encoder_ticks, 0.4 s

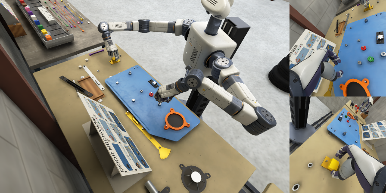R joints 77 35 -65 49 108 -101 -94, 619 -271 45, 0 0 -100, -36 93 0, 52, tips 15 13 125, 24 80 125, 7 81 125, -10 40 66, -21 39 59. L joints 73 87 -53 131 90 -71 21, 419 300 164, 0 0 -100, -91 42 0, 27, tips 15 -26 124, 24 -67 126, 6 -67 125, -10 -40 66, -21 -39 59. Torso joints 615. Base. Camera 685 777 826, -20 -60 -77, -97 24 6
2929,2445,1312,2606,3272,895,977,52,15,13,125,24,80,125,7,81,125,-10,40,66,-21,39,59,2880,3042,1450,3544,3078,1238,2287,27,15,-26,124,24,-67,126,6,-67,125,-10,-40,66,-21,-39,59,615,0,0,2048

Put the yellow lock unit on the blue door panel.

2910,2442,1313,2601,3264,909,962,52,15,13,125,24,80,125,7,81,125,-10,40,65,-21,39,60,2880,3042,1450,3544,3078,1238,2287,27,15,-26,124,24,-67,125,6,-67,125,-10,-40,66,-21,-39,59,615,0,0,2048
